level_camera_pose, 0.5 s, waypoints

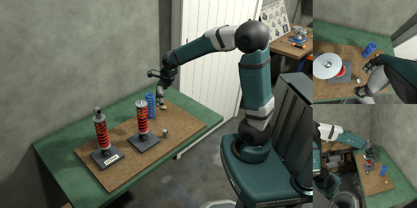R 0 714 930, -9 87 -48, -14 47 87, 55, tips 15 12 125, 21 82 126, 4 82 126. Base. Camera 928, -1 60 80, 100 2 0
R500678483491587452486547587055t500500500i500500500m500500500 B500500500

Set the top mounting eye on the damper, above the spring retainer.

R507706486477580445530560574055
